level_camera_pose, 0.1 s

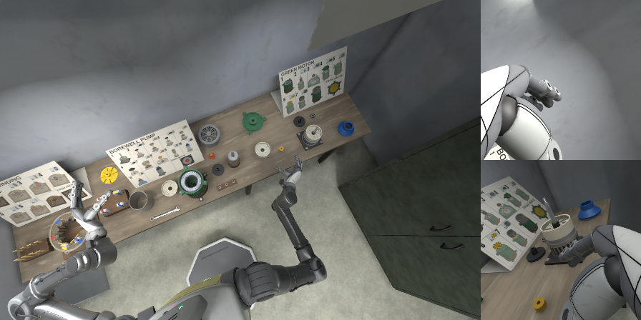R 235 1325 367, -35 54 76, 91 -1 42, 104, tips 9 -10 133, 26 112 135, 7 113 135, -11 44 71. L -533 883 151, 25 -7 97, 97 -1 -25, 104, tips 9 10 133, 25 -112 135, 7 -113 135, -11 -113 131. Base. Camera 1436, -1 96 28, 100 1 0
R559831342465554576591499542104t500500500i500500500m500500500r500500500 L367721288525493597597499475104t500500500i500500500m500500500r500500500 B500500500

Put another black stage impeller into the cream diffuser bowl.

R544833336459554573587500549104t500499500r500500499
